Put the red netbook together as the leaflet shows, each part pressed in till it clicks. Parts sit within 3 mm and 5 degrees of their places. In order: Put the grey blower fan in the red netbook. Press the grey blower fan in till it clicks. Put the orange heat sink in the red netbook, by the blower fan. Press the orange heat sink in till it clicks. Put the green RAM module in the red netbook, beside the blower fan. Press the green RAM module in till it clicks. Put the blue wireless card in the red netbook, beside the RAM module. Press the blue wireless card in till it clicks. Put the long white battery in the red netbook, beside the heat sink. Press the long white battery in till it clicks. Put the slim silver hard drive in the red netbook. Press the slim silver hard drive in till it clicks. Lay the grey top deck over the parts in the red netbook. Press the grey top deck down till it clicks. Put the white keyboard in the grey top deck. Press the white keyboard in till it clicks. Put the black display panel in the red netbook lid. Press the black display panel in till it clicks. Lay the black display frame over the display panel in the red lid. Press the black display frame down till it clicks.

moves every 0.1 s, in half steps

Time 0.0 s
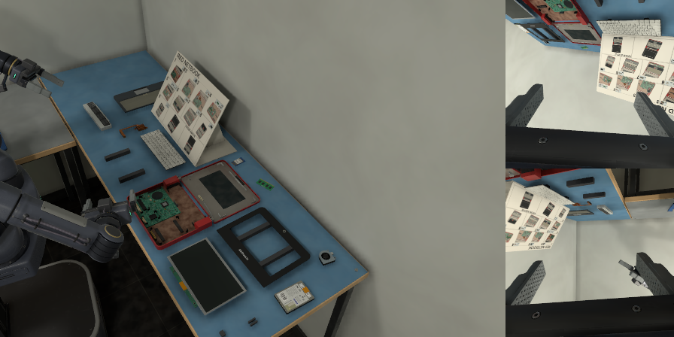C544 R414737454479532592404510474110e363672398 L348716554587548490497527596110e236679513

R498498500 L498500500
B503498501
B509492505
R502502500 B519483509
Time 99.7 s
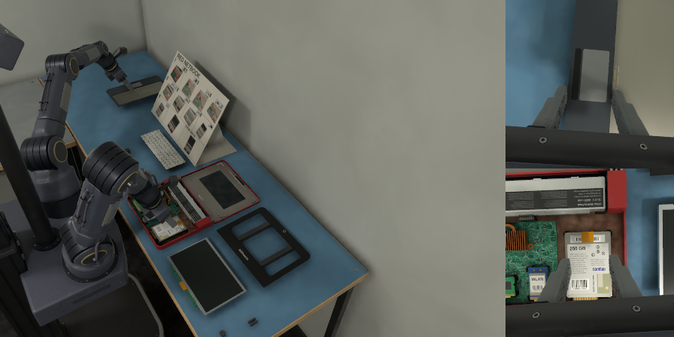C544 R450781472528593522563500422052e435666408 L371785673537589527559500419054e343710582

R511468467500472498540 L407474487500492498500
R509468463500470498533 L418476476500490500500
R507472460500470498500 L432478467500490500500
R507474460500470498500 L449480462500490500500
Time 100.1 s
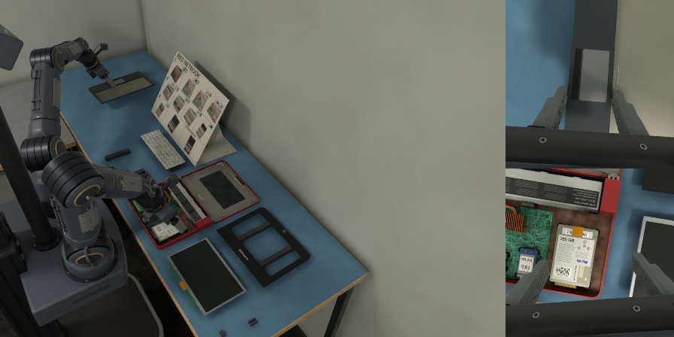C544 R452775464524593528577499437100e418664397 L354781669536589530565500424054e334702577

R505476456500470498500 L465484463500490500500
R504476454500468498500e440508465 L481488462500490500500
R504476452498466498500e447514460 L492486447500486500500
R502476450498464498500 L500482426500480500500
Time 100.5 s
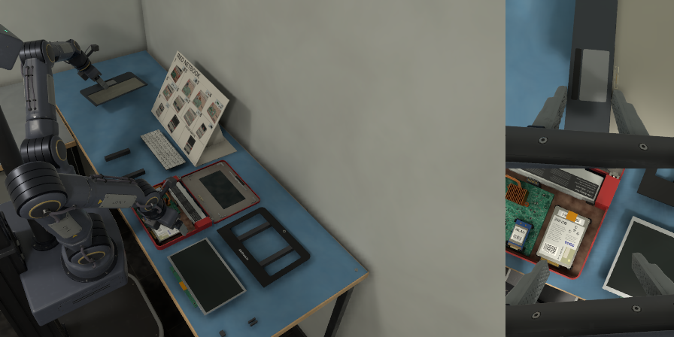C544 R453770455518593533590498456100e404665389 L348778660533589533571500430054e332692570

R500478444498464500500 L515482409500478500500
R500478444500464500500 L530484402500476500500
R502478446502464500500 L542488403498476500500
R502478446502464500500 L547490405498478500500
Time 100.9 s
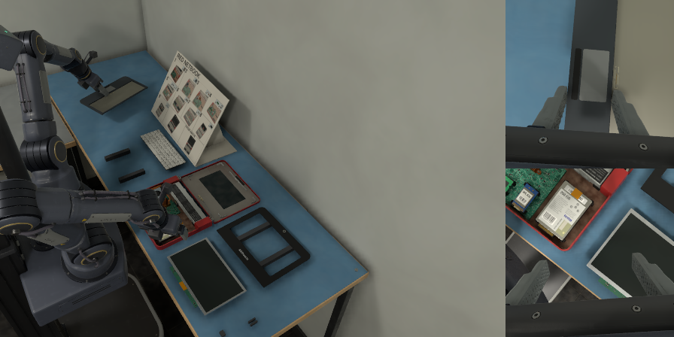C544 R454764443509592537598498482100e395669382 L354775640526588539583500444054e334676554

R502480444502464502500 L553492408498478500500
R502484444502466502500 L553492410500480500500
R502486448502468502500 L553494416500480498500
R500488452502470502500 L552494422498480498500
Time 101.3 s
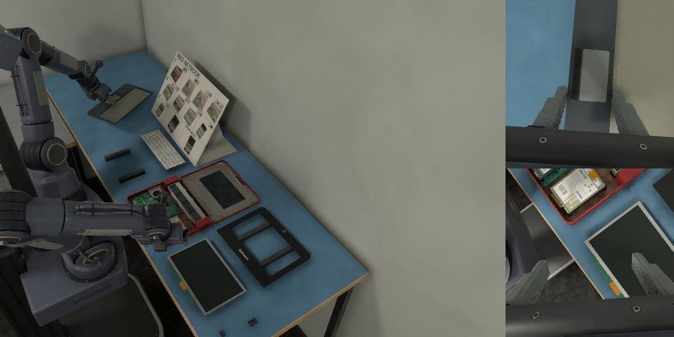C544 R454761431497592540600499508100e392672379 L366774620519588543591500458054e338668541

R499494464502478500500 L552496428498482500500
R500500478500486500500 L550496428498482500500
R501502488500490500500 L550496426500482498500
L552498424500482498500
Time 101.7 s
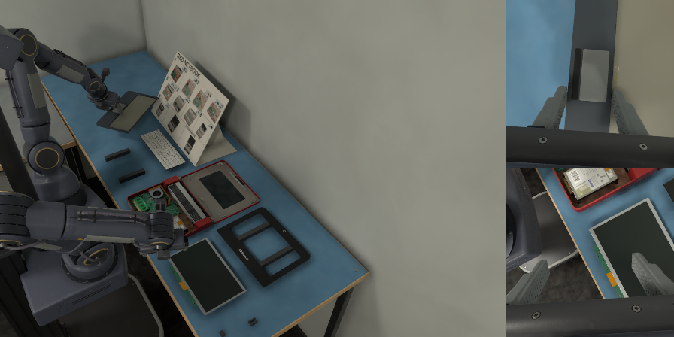C544 R454760426492591540598500521100e393672378 L376773604513589544596500471054e338665533

L554498422500482500500e510492481
L557496416500480500500e515494485
L559496412500478498500e519496489
L557498410500478498500
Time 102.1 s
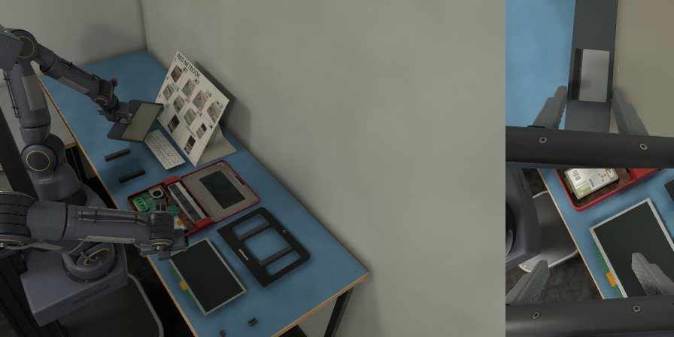C544 R454760426491591540598500521100e394672378 L389773586506589546599500486054e341663530

L557500410500480498500
L555500408498480498500
L553500408498480500500
R498498498 L551502408500480500500
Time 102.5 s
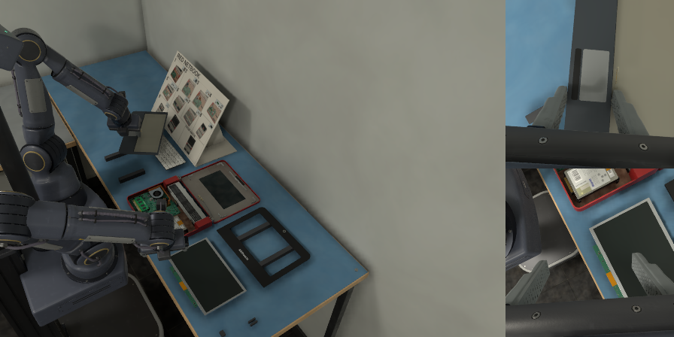C544 R454760426491591540598500521100e394672378 L401773566499589546600500502054e352662526

L549502407500480498500
L547502405498480498500
L547502405498480500500
L543504407500482500500
